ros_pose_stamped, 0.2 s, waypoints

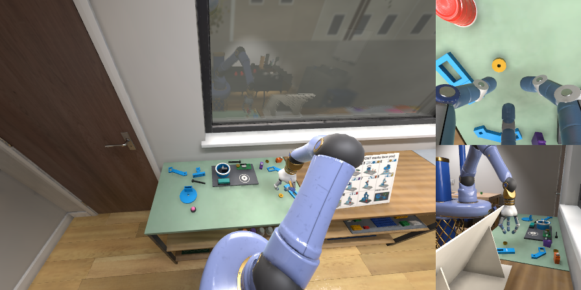R 462 -258 883, 0 1 -100, 66 75 1, 36, tips 0 -26 146, 22 13 147, -22 13 146. Base. Camera 23 144 1623, 75 -6 -66, -8 -100 0
pose: {position: {x: 0.4619, y: -0.2580, z: 0.8832}, orientation: {x: -0.350, y: -0.937, z: -0.007, w: 0.001}}
gripper: {position: 0.0355}
thumb: {thumb_x: 0.0000, thumb_y: -0.0256, thumb_z: 0.1464}
index: {index_x: 0.0224, index_y: 0.0127, index_z: 0.1465}
middle: {middle_x: -0.0224, middle_y: 0.0132, middle_z: 0.1465}
base: {forward: 0.0000, left: 0.0000, turn_left: 0.000}

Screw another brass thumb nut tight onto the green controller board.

pose: {position: {x: 0.4530, y: -0.2684, z: 0.8719}, orientation: {x: -0.348, y: -0.937, z: -0.005, w: 0.006}}
gripper: {position: 0.0352}
thumb: {thumb_x: 0.0000, thumb_y: -0.0249, thumb_z: 0.1465}
index: {index_x: 0.0223, index_y: 0.0135, index_z: 0.1465}
middle: {middle_x: -0.0224, middle_y: 0.0133, middle_z: 0.1464}
base: {forward: 0.0000, left: -0.0001, turn_left: 0.000}
